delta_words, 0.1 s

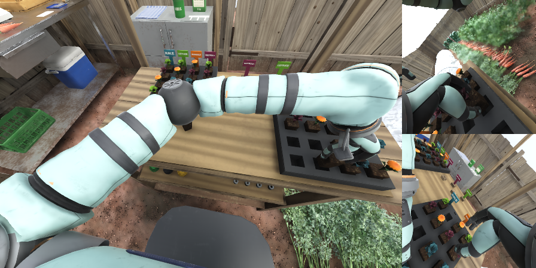R 405 215 201, 0 100 0, -9 0 100, 42, tips 13 12 104, 18 67 105, 4 67 105. L 319 324 129, 0 100 0, -98 0 18, 29, tips 12 -19 104, 18 -61 105, 3 -61 105. Base. Head 10 46. Camera 418, -3 85 53, 100 4 0

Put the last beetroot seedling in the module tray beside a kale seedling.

R right 0 close 1t500500500i500500500m500500500 L left 1 down 7 close 15t500491498i500506499m500503499 B500500500 E499500
